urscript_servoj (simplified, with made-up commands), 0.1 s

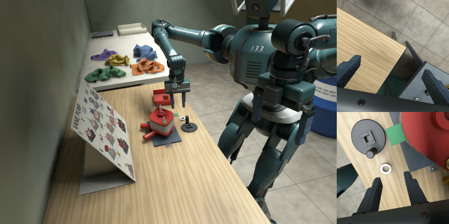R joints 112 49 -117 130 -85 74 12, 338 -177 86, 0 -1 -100, 91 -42 0, 40. L joints -17 125 26 97 124 -92 21, 406 389 290, 0 0 -100, 0 100 0, 110. Torso joints 351. Base. Camera 850 689 624, -41 -77 -49, -86 50 -8
right: servoj([1.9543, 0.8519, -2.0447, 2.2703, -1.4909, 1.2870, 0.2096])
right: rq_move(163)
left: servoj([-0.2884, 2.1779, 0.4615, 1.6917, 2.1590, -1.6003, 0.3591])
left: rq_move(0)
set_torso([0.351])
set_base([0.000, 0.000, 0.0000])

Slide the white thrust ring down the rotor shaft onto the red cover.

right: servoj([1.8587, 0.8327, -2.0912, 2.3050, -1.6261, 1.2212, 0.1627])
set_base([0.000, 0.000, 0.0002])
